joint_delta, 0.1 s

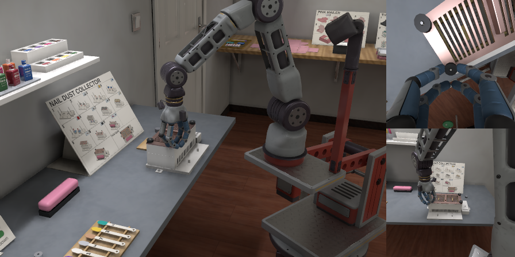R joints 17 14 115 0 51 158, 756 -129 897, 0 0 -100, -100 -10 0, 19, tips 18 -17 147, 18 18 146, -18 9 144, -18 -8 143. Torso joints 276. Base. Camera 1489 954 1530, -55 -73 -40, -80 60 0

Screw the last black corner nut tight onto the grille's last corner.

R499504494501501615485t501507498i500491497m500500500r500500500
